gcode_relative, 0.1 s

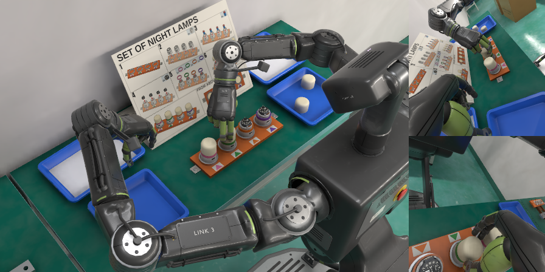R 402 39 82, -3 -2 -100, -65 76 1, 45, tips 15 15 125, 23 75 125, 6 75 124, -10 43 56, -22 42 51. L 431 313 170, -2 -1 -100, -17 98 0, 40, tips 15 -9 124, 15 -84 125, 7 -43 74, -10 -40 66, -22 -39 59. Base. Camera -256 712 1106, 50 -44 -75, -66 -75 0

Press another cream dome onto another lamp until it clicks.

T1 G91 G1 X0.9 Y-10.6 Z11.3 A0.0 B0.0 C0.0 S75.7
T1 M100 (ring) 0.0 -1.0 2.3
T1 M100 (little) -0.4 -0.2 2.2
T2 G91 G1 X0.0 Y0.0 Z0.0 A0.0 B0.0 C0.0 S39.4
